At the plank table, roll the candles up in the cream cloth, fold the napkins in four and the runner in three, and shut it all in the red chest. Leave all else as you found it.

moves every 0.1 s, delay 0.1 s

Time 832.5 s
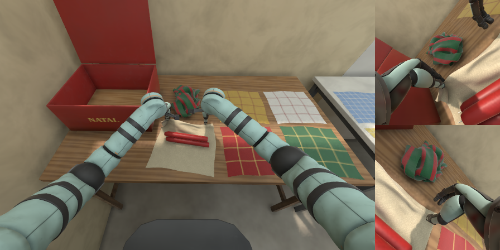C551 R522635369499599490511510599035t512516604i518563605m503564606e569593293 L478632369501600503489503401000t512466606i518456606m502460606e431602286 E500546

R499500498502498500500t501510500m501489500
R499502498504497500500i500495500m500495500
R500503497505497500500t500503500i500496500m500495500
R500504497505497500500t500503500i500496500m500497499
R499504497504496500500t500499500i499500500m500499500
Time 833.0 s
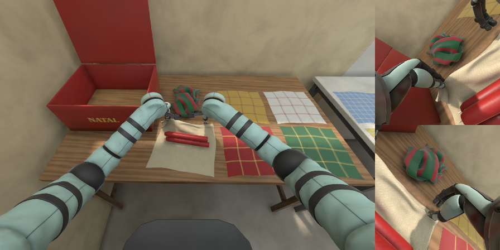C551 R522637368500600497507503600018t513524604i518555605m504555605e572595291 L478632369501600503489503401000t512466606i518456606m502460606e431602286 E500546

R499505496504496499500t500508498i500496499m500497499 L500498499
R499506497504497499500t500502500i500498500m500499500
R499506498503498500500t500507498i500495499m500497499
R500506498t500497501i500501501m500500501
R500505498t500503500i500499500m500499500
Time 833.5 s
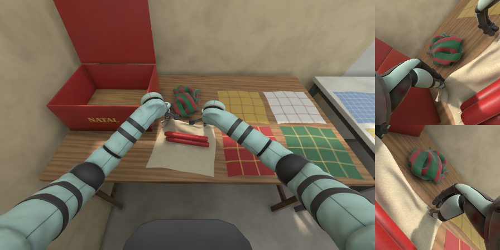C551 R522641368500600502501498600010t513529603i517551605m504552605e573597289 L478632369501600503489503401000t512466606i518456606m502460606e431602286 E500546

R500502499t501509497i500494498m500497499
Rt500498501i500501500m500501500
Ri500502501
Rt499493502m500502501
R500499499
